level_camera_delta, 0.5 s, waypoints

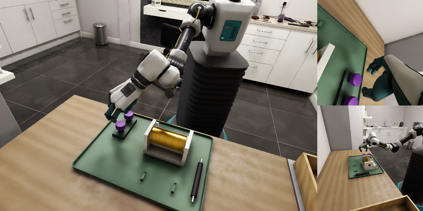R -108 433 501, -29 92 25, -65 0 -76, 42, tips 15 19 124, 23 75 125, 6 76 125, -10 40 66, -21 39 59. Base. Camera 538, 4 61 79, 100 -7 0

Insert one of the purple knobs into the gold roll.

R501536500500500500504t500497500i500501500m500501500r500500501l500500500 B500500500
